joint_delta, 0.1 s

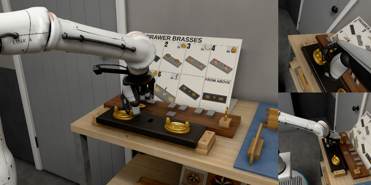R joints 13 -5 113 19 57 -77, 563 -2 51, 0 0 -100, 85 53 0, 0, tips 14 55 154, 35 76 156, 9 63 98, -14 59 87, -30 58 79. Torso joints 308. Base. Camera -158 -458 471, 80 47 -37, 50 -87 -3

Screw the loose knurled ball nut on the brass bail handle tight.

R500500501500499500500t509506497i496493496m500500500r500500501l500500500 B500500500
